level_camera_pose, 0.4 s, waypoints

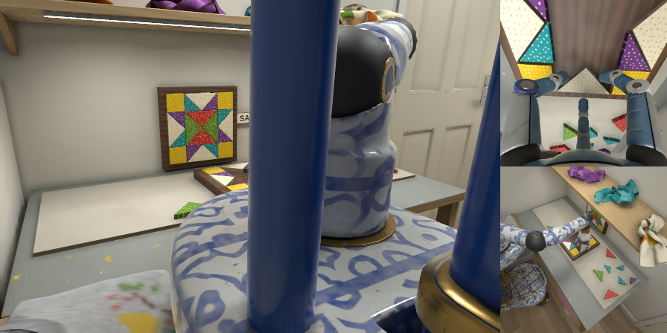R 81 274 946, 0 100 0, -6 0 100, 54, tips 0 -35 147, 31 17 147, -30 17 147. Base. Camera 339, 0 29 96, 100 -2 0
R520568486500600500494500600054t500500500i500500500m500500500 B500500500

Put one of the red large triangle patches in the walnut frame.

R512568477500600500447500585054
